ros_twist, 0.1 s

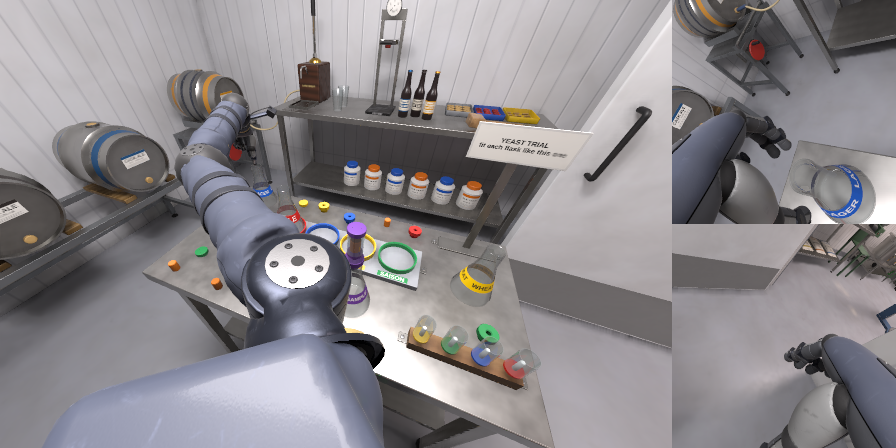R 515 -82 327, 0 0 -100, 100 0 0, 96, tips 15 -12 123, 21 106 124, 4 106 125, -13 107 122, -28 104 102. L -13 936 214, 0 0 -100, 12 -99 0, 60, tips 15 -9 124, 24 -84 125, 7 -84 125, -10 -41 66, -21 -39 60. Head 75 41. Camera 73 82 577, 20 73 -66, 96 -27 0

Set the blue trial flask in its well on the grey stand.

right_twist: {linear: {x: 0.000, y: 0.000, z: 0.000}, angular: {x: 0.00, y: 0.00, z: 0.00}}
right_gripper: {position: 0.096}
right_thumb: {thumb_x: 0.000, thumb_y: 0.000, thumb_z: 0.000}
right_index: {index_x: 0.000, index_y: 0.000, index_z: 0.000}
right_middle: {middle_x: 0.000, middle_y: 0.000, middle_z: 0.000}
right_ring: {ring_x: 0.000, ring_y: 0.000, ring_z: 0.000}
right_little: {little_x: 0.000, little_y: 0.000, little_z: 0.000}
left_twist: {linear: {x: 0.005, y: 0.009, z: -0.021}, angular: {x: 0.01, y: 0.03, z: 0.00}}
left_gripper: {position: 0.060}
left_thumb: {thumb_x: 0.000, thumb_y: 0.000, thumb_z: 0.000}
left_index: {index_x: 0.000, index_y: 0.000, index_z: 0.000}
left_middle: {middle_x: 0.000, middle_y: 0.000, middle_z: 0.000}
left_ring: {ring_x: 0.000, ring_y: 0.000, ring_z: 0.000}
left_little: {little_x: 0.000, little_y: 0.000, little_z: 0.000}
head: {pan: 0.00, tilt: 0.00}
